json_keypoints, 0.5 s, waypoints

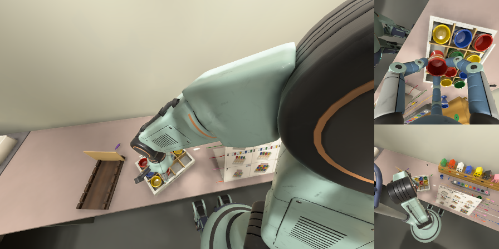R 229 263 139, 0 -1 -100, 98 18 0, 39, tips 0 -27 146, 25 14 146, -24 14 146. Base. Camera 47 197 685, 59 -11 -80, -18 -98 0
{"arm": {"points": [228.5, 263.9, 259.4, 199.6, 257.4, 139.4, 258.0, 268.0, 139.4], "thumb": [0.0, -27.3, 146.2], "index": [24.5, 14.4, 145.6], "middle": [-23.5, 13.7, 146.5]}, "base": [0.0, 0.0, 0.000]}

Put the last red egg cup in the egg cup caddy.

{"arm": {"points": [230.4, 262.5, 245.9, 208.4, 257.7, 125.9, 253.2, 265.8, 126.0], "thumb": [0.0, -11.0, 139.8], "index": [8.5, 3.4, 138.6], "middle": [-5.1, 0.1, 137.4]}, "base": [0.0, 0.2, 0.000]}
